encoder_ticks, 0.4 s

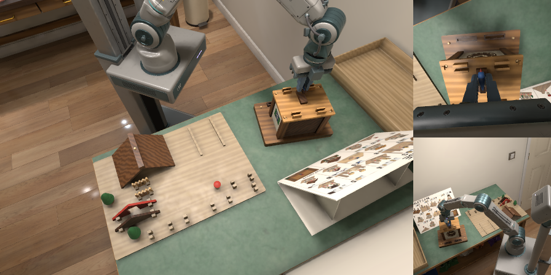R joints -7 34 -13 88 8 59 50, 620 -16 188, 0 0 -100, 85 53 0, 13. Torso joints 555. Base. Camera 583 -628 841, -24 43 -87, 92 39 -6
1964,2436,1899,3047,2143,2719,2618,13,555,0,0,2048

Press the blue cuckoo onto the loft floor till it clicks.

1965,2440,1900,3049,2144,2712,2616,0,555,0,0,2048
